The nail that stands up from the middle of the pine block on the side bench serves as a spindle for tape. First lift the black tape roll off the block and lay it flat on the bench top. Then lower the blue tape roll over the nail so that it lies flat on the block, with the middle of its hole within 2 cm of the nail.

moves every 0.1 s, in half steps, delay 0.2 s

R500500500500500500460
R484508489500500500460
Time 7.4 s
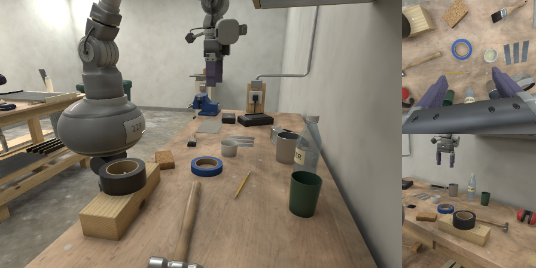C519 R512522440500600500528500596094e447417466

R458522471500500500460
R430538449
R407550433
R395558423500500500460
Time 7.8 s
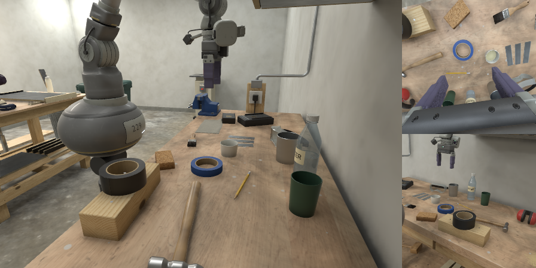C519 R509524438500600500528500596092e446416465

R388562420
R386564418
R386564418
R386566418
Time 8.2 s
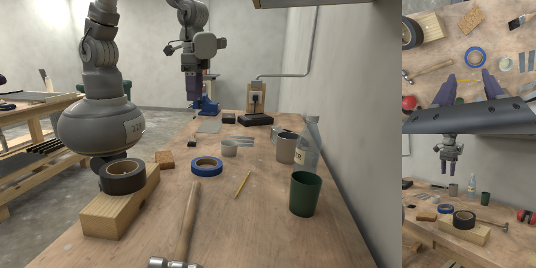C519 R494533426500600500528500596054e443416460

R388566418
R388566420
R388568420
R391568422
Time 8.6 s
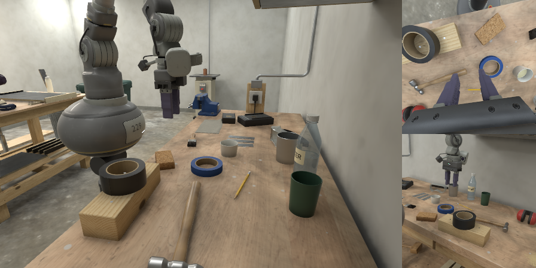C519 R479542415500600500528499596041e440417452

R393570425
R407566435
R426560446
R449546464
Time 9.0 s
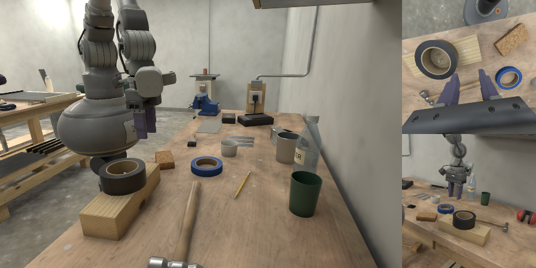C519 R460554402500600501528499596041e437422440

hold
R486514492
hold
hold
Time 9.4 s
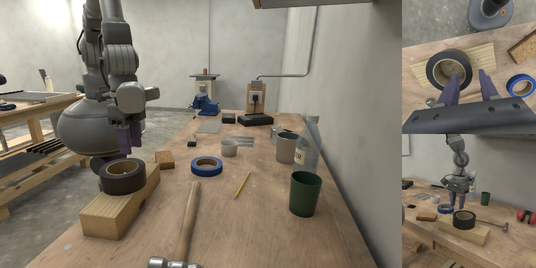C519 R452561396500600500528499596041e435427430

hold
R500504500
R500528500
R500556500
R500572500
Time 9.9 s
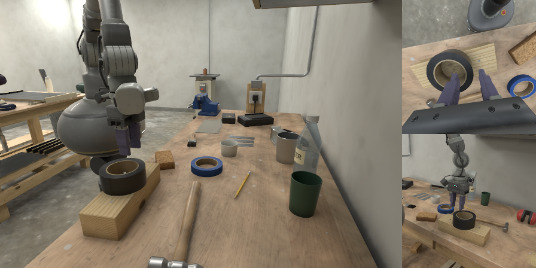C519 R452561396500600500528500596041e435427430

R500570500
R500550502
hold
hold
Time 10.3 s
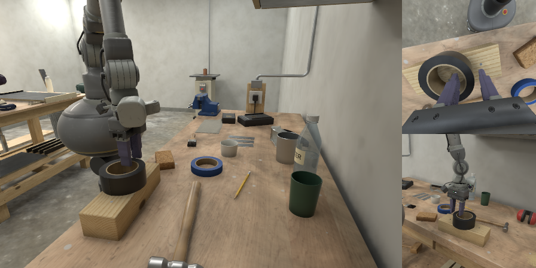C519 R452570396500600500528500596041e438433424

R500502500500500500460
R500500500500500500460
R500500500500500500460
hold
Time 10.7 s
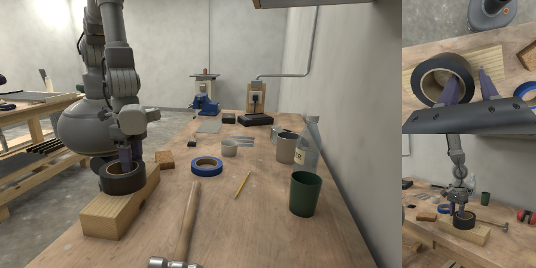C519 R452574396500600500528500596041e439436422

hold
R500500500500500500478
hold
hold
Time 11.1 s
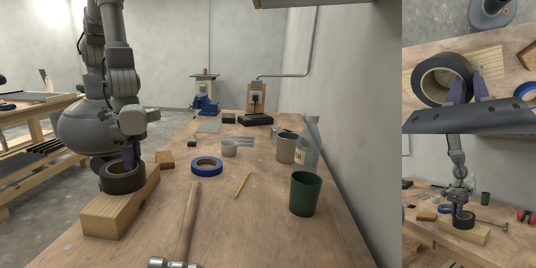C519 R452574396500600500528500596021e439436422

R502474500
R510448496
R537424489
R568416480
R602434470
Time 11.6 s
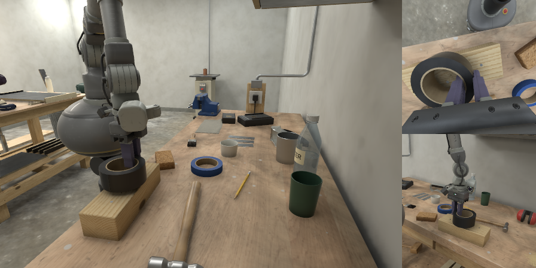C519 R453570395500600501528500596021e438434423

R626458464
R637484460
R643500459
R645510458
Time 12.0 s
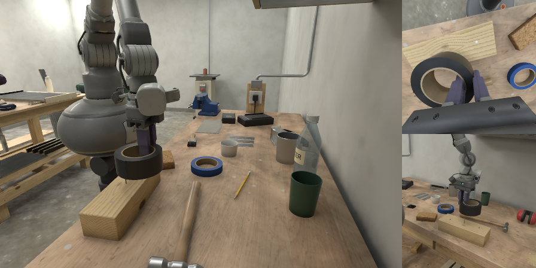C519 R465561392500600501528499596021e442431430

R645512458
R645516458
R643518459
R641528459
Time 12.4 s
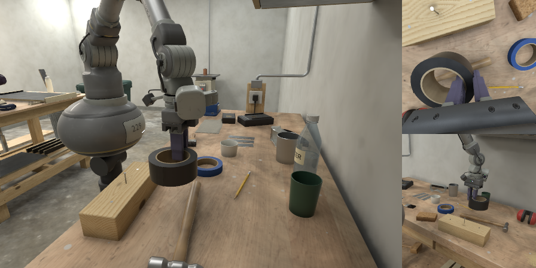C519 R489562384499600501528499596021e453439428

R635542462
R618566465
R597584473
R564590481
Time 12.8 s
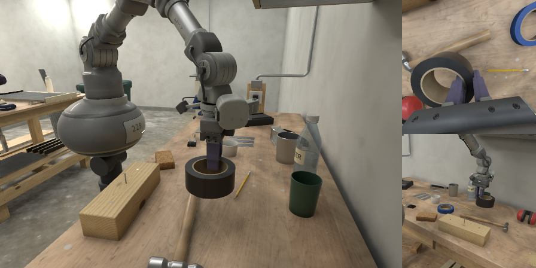C519 R511567378499600501528499596021e464453426

R537584489
R517558495
hold
R502512498
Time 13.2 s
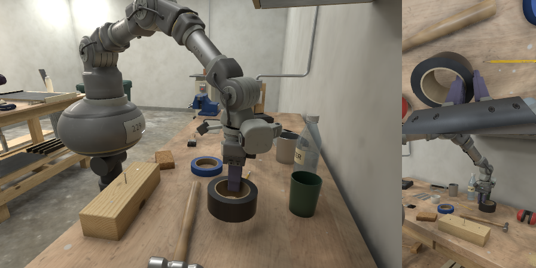C519 R521580375499600501528499596021e471471423

hold
hold
hold
R498516500
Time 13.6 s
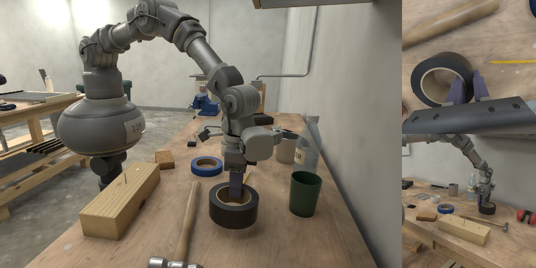C519 R522583375500600500528500596021e472475423

R498534500
R498544500498500500500
R500542500498500500521
R500526500
R500516502
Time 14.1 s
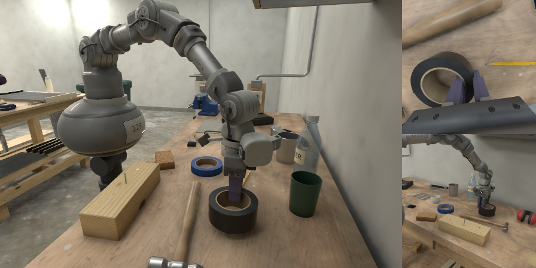C519 R522586375500600501528499596021e472478422

R500504500
hold
R500502500500500500500
hold
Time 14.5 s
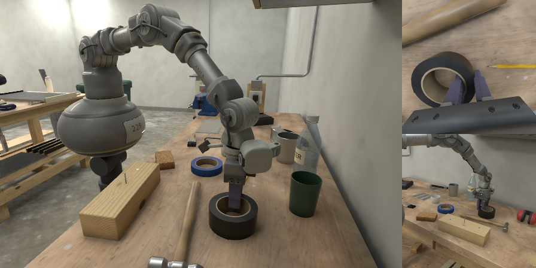C519 R522590375500600500528500596036e473481422

hold
hold
R498468500
R497440505
R488414524
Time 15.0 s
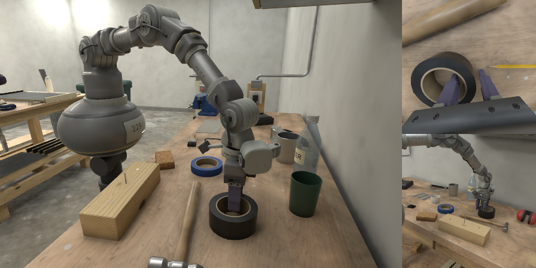C519 R522590375500600500528500596042e473481422

R477414553
R466432583
R456456605
R448480621
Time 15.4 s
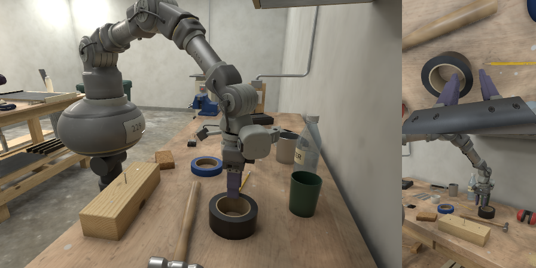C519 R521581377500600500528500596042e472470424

R445496627
R444508630
R443514628
R446520623
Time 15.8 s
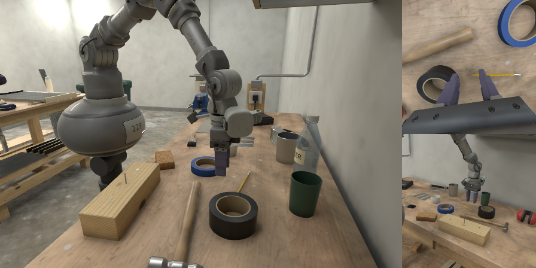C519 R514575394500600499528500596042e470455432

R451524612
R459530592
R469534568
R479528542
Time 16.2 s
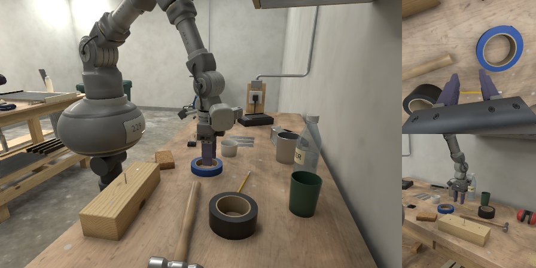C519 R506578413500600499528500596042e470447440

hold
hold
hold
hold
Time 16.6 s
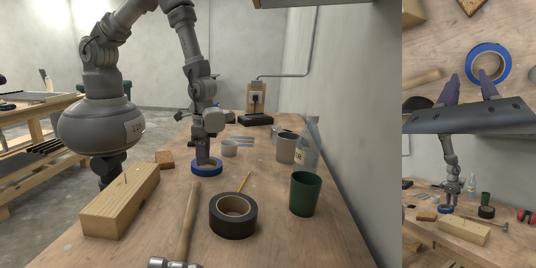C519 R502583421500600500528500596042e472447443

R500526500
R502552502
R500568502
R500566502
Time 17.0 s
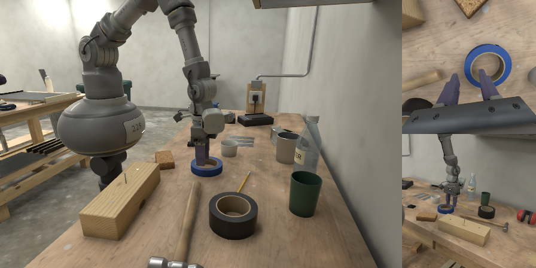C519 R502583422500600500528500596042e472448442

R498544500
R500524500
hold
R500502500500500500460
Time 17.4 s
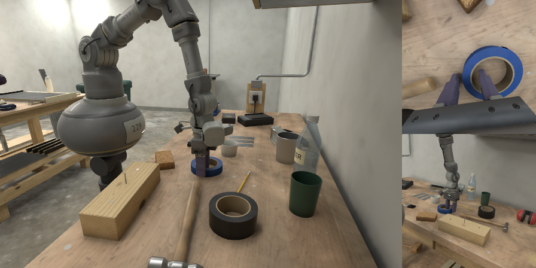C519 R502594422500600500528500596042e476456440

R500502500500500500460
R500502500500500500460
hold
R500500500500500500472
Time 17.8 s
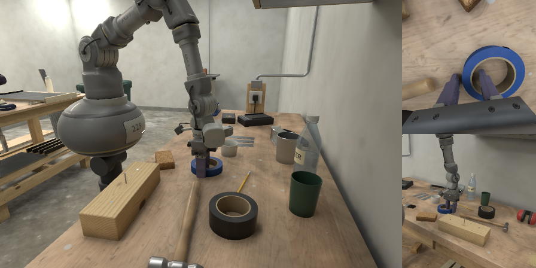C519 R502594422500600500528500596042e476457440

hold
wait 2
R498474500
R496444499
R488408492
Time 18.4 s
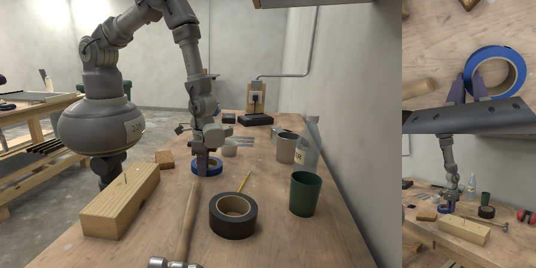C519 R502594422500600500528500596019e477457440

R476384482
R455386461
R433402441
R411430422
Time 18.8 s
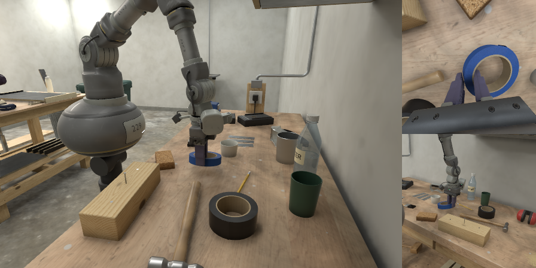C519 R500581420500600500528500596024e472448442

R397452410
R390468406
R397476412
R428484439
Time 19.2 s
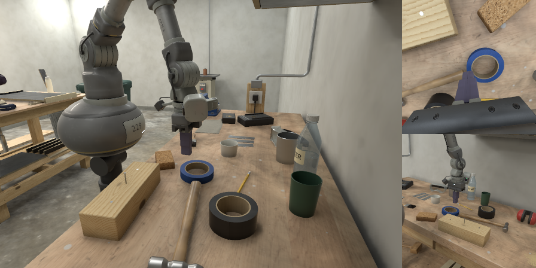C519 R487570409500600500528500596000e460437437

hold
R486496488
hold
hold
